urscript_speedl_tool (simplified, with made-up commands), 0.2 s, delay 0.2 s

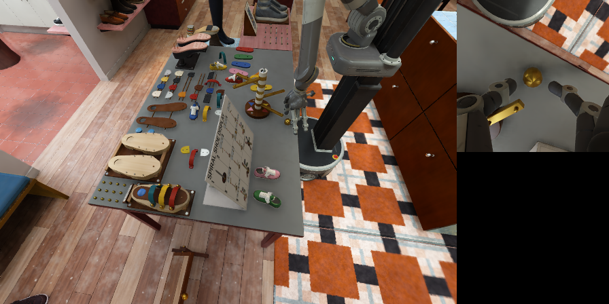R 339 802 761, 0 100 0, 27 0 -96, 52, tips 0 -39 175, 30 125 157, 0 36 178, -30 124 157. Base. Camera 858, -1 84 55, 100 1 0

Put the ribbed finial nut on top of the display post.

speedl(in_tool([0.000, 0.004, 0.046, 0.00, 0.00, 0.00]), a=5)
rq_move(177)
set_thumb([0.000, 0.021, 0.000])
set_index([0.000, 0.000, 0.000])
set_middle([0.000, -0.019, 0.000])
set_ring([0.000, 0.000, 0.000])
set_base([0.000, 0.000, 0.00])
